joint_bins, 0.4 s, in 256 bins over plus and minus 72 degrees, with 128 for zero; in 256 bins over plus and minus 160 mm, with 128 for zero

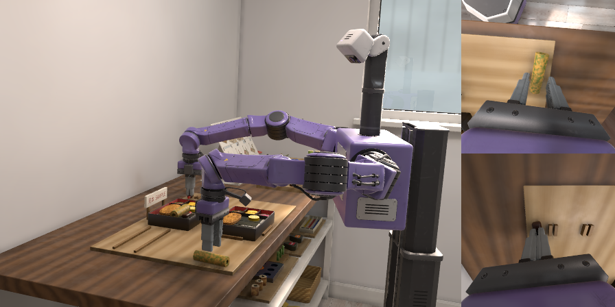R joints 106 34 45 47 99 89 72, 647 -395 37, 0 0 -100, -100 9 0, 4. L joints 111 61 67 107 -51 -99 52, 489 275 66, 0 0 -100, 38 92 0, 36. Torso joints 669. Base. Camera 356 1629 542, 7 -98 -17, -100 -7 4

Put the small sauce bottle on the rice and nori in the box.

129 131 127 129 128 128 126 19 128 128 128 128 128 128 128 97 128 128 128 128
